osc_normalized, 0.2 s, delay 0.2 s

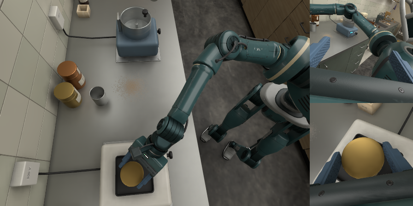R 725 -399 182, 76 -6 -65, -8 -100 0, 76. L 317 116 427, -22 -97 -7, -97 22 8, 110. Camera 697 -363 771, -33 -22 -92, -64 77 5

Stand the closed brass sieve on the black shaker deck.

[0.003, 0.000, -0.005, -0.002, 0.004, 0.000, -0.20, 0.000, 0.000, 0.000, 0.000, 0.000, 0.000, -1.00]
